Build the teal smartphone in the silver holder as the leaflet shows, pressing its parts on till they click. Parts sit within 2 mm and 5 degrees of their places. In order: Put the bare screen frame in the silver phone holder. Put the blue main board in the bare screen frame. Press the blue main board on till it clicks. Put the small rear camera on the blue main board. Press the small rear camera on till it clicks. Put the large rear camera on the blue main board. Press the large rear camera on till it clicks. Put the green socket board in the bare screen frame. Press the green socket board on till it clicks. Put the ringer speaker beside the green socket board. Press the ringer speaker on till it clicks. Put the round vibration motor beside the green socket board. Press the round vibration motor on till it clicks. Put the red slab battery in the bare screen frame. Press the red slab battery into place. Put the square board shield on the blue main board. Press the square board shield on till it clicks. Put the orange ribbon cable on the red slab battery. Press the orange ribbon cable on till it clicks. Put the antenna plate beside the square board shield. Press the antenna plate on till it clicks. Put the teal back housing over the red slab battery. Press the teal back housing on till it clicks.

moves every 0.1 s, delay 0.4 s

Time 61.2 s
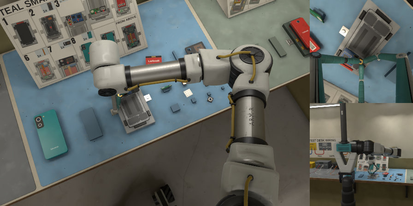C569 R470749351503600501413503450010t500489666i510506667m490506667e559668337

hold
hold
hold
hold
hold
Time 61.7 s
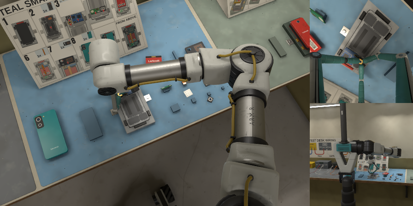C569 R470748351503600501413503450010t500489667i510505667m490506667e559668338

R500499498500501500500
R500500498500503500500
R500500499500504500500
R500500499500505500500
R500500499500505500500
R500500498500505500500
R500502499500504500500
R499503499
R499503499
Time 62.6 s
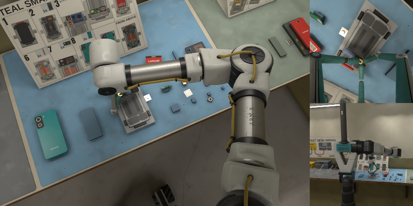C569 R470748351503600500411502454010t500489667i510505667m490506667e559668337

Ri497499498m502498499
Rt500501500i499500500m501499500
Rt500499500i501500500m499500500
Rt500498500i501501500m499501500
Ri502501500m498501500
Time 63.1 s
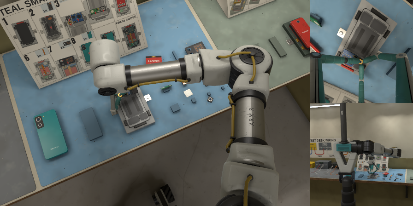C569 R470749351502600500409502458010t500489667i510505667m490506667e559669337

Rt500498501
hold
R500498499
R500496499t500497502
R500494499e502494501
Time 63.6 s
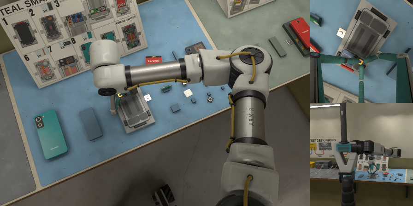C569 R470749351502600500409502458013t500488666i511507667m489507667e559669337

R500492499
Rt500501500
Rt500501500
hold
R499498499
